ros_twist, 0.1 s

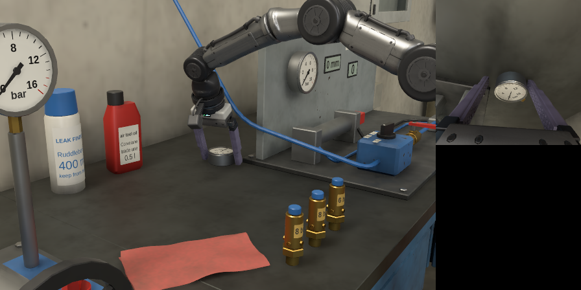R 602 -112 18, 6 -37 -93, 98 17 0, 75. Camera -49 746 361, 59 -76 -28, -79 -61 0

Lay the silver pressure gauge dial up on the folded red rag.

twist: {linear: {x: 0.000, y: 0.000, z: 0.000}, angular: {x: 0.00, y: 0.00, z: 0.00}}
gripper: {position: 0.072}
